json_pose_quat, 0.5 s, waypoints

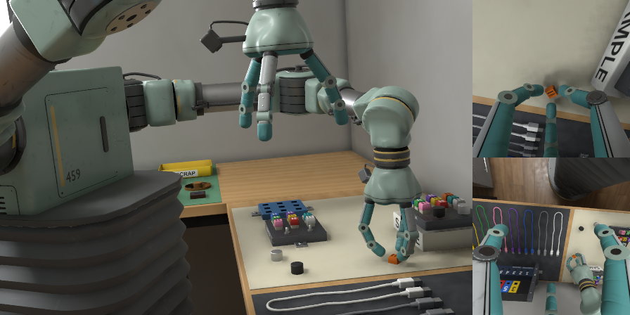R 452 -18 286, 0 0 -100, 0 100 0, 142, tips 0 -82 147, 71 41 147, -71 41 147. L 570 206 25, -1 0 -100, 37 93 0, 29, tips 0 22 147, 20 -11 146, -19 -11 146. Base. Camera 662 -716 374, -37 91 -18, 93 36 -9
{"right": {"position": [0.452, -0.018, 0.286], "rotation": [0.001, -0.001, -1.000, 0.000], "gripper": 0.142, "thumb": [0.000, -0.082, 0.147], "index": [0.071, 0.041, 0.147], "middle": [-0.071, 0.041, 0.147]}, "left": {"position": [0.570, 0.206, 0.025], "rotation": [0.003, -0.187, -0.982, 0.001], "gripper": 0.029, "thumb": [0.000, 0.022, 0.147], "index": [0.020, -0.011, 0.146], "middle": [-0.019, -0.011, 0.146]}, "base": [0.000, 0.000, 0.000]}

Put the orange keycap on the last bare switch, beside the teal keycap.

{"right": {"position": [0.453, -0.018, 0.286]}, "left": {"position": [0.569, 0.205, 0.016], "gripper": 0.027, "thumb": [0.000, 0.020, 0.147], "index": [0.018, -0.010, 0.146], "middle": [-0.018, -0.010, 0.147]}}
